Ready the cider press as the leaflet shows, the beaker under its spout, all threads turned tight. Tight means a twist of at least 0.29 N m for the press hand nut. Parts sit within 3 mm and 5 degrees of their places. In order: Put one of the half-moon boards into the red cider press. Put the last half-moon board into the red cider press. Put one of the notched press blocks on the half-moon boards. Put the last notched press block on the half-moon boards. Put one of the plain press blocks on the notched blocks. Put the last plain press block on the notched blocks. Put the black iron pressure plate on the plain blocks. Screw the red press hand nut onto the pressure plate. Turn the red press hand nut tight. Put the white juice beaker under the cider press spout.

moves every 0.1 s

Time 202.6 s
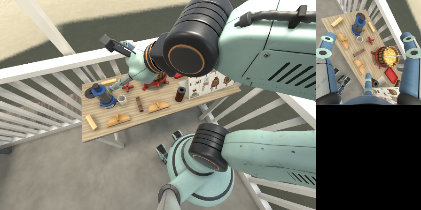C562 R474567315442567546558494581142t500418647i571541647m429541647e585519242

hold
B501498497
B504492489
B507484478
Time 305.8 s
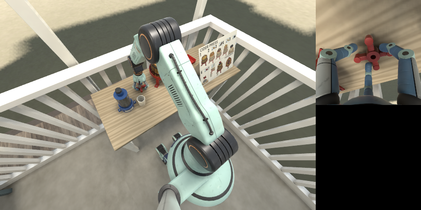C562 R464674381500600499409500540056t500464646i531518647m469518647e498552328

R500505500
R500501500
hold
hold
Ri492495500m508495500
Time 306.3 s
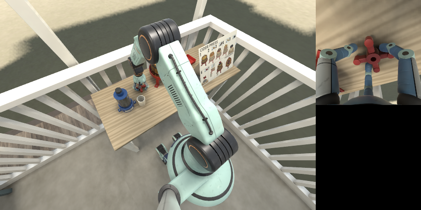C562 R464676381500600500409500540056t500464646i531518647m469518647e498553328

Ri491495501m509495501
Ri491495500m509495500
Ri492495500m508495500
Ri494496499
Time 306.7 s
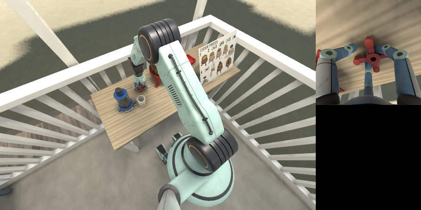C562 R464676381500600500409500540043t500464646i523513648m478513647e498553328

Ri490494498m508495499
Ri488493496m512494497
Ri486494496m514494496
Ri484495494m516495494
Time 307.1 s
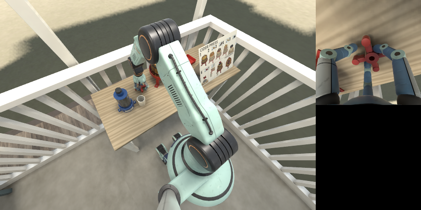C562 R464676381499600500409500540039t500464646i522509648m479510648e498553328

Ri481498493m518497493
Ri480501493m518499493
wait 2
R500496500
R500489500
R500477501
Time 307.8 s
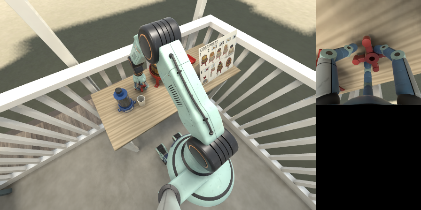C562 R464675381500600500409500540039t500464646i521510648m478510648e499552328

R500469500
R500469500
R500476500
R500486501
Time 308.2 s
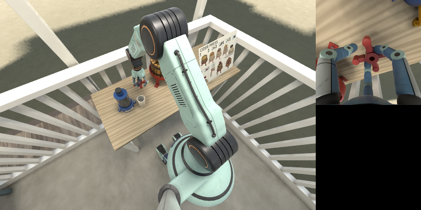C562 R464662381499600500409500540039t500464646i520511648m478510648e501545324

hold
hold
hold
R502492501500504500500
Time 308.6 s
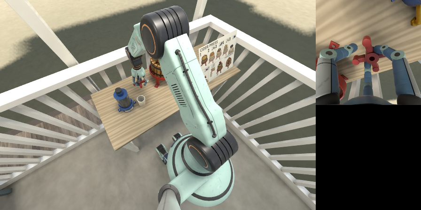C562 R464660381500600500409500541039t500464646i520511648m478511648e501544324

R505483504500510500500
R510471507500518500500
R513461509500524500500
R514455511500528500500
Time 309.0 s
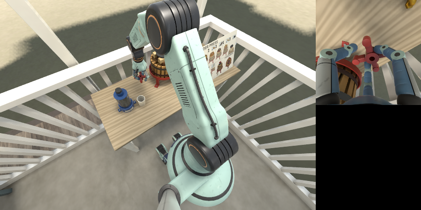C562 R469647385499600500425500566039t500464646i520511648m478511648e505539321

R515452512500529500500
R516452514500530499500
R517454515500531499500
R519455517500534500500
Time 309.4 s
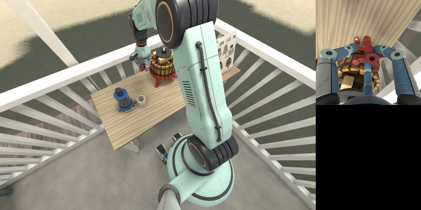C562 R476626391500600500464500593039t500464646i520511648m478511648e511533318

R522458518500535500500
R525461521499536499500
R528464523499538499500
R531470525500538499500
